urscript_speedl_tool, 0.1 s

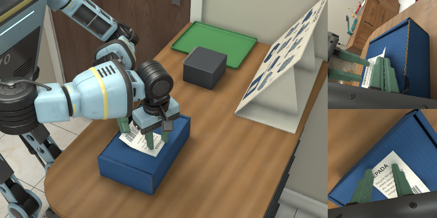R -19 826 768, 2 100 0, -84 2 -55, 34. L -107 823 808, 28 34 -90, -42 88 20, 0. Base. Camera 923, 0 68 73, 100 0 0

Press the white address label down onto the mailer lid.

speedl(in_tool([-0.001, 0.000, 0.026, 0.00, 0.00, 0.00]), a=5) # right
rq_move(176) # right
speedl(in_tool([-0.002, 0.003, 0.000, 0.00, 0.00, 0.00]), a=5) # left
rq_move(255) # left
set_base([0.000, 0.000, 0.00])
